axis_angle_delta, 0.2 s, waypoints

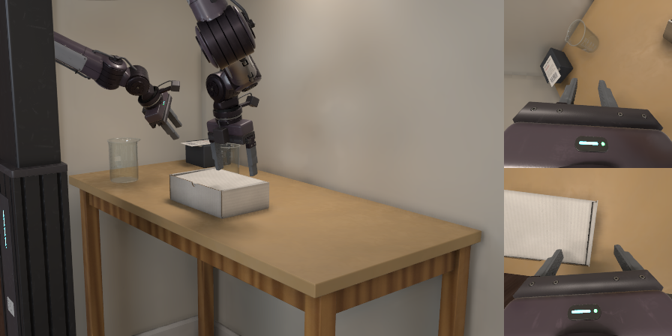R 363 -77 121, 20 5 -98, 26 -97 0, 99. L 421 323 159, 66 15 -74, -53 -60 -60, 40. Base. Camera -511 -1349 450, 57 79 -21, 81 -59 0

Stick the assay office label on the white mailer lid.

right position: 3.3 0.7 1.0; rotation: -0.06 0.09 0.99 16.3; gripper: 6.6
left position: 3.1 5.4 -0.6; rotation: 0.57 -0.26 -0.78 12.2
base: 0.0 0.0 0.0
